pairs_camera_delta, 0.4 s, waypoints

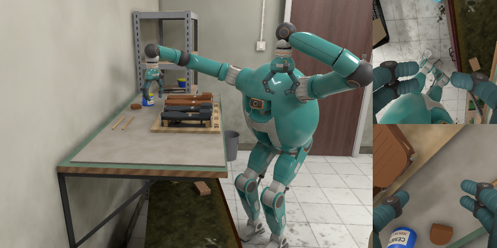R -170 -145 1526, 2 95 32, -70 24 -68, 65, tips 0 -42 145, 12 41 147, -12 41 147. L 368 -118 1151, 1 94 33, -98 -6 19, 35, tips 0 27 130, 12 -26 131, -12 -26 131. Base. Camera 466, -1 -95 -33

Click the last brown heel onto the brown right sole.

R: position x=-115 y=+9 z=+117 rotation rx=+0.5 ry=+17.1 rz=+6.2 grip=+1 thumb thumb_x=+0 thumb_y=-1 thumb_z=+0 index index_x=+0 index_y=+0 index_z=+0 middle middle_x=+0 middle_y=+1 middle_z=+0 | L: position x=+0 y=+0 z=+0 thumb thumb_x=+0 thumb_y=+0 thumb_z=+0 index index_x=+0 index_y=+1 index_z=+0 middle middle_x=+0 middle_y=+1 middle_z=+0 | base forward=+0 left=+0 turn_left=+0.0
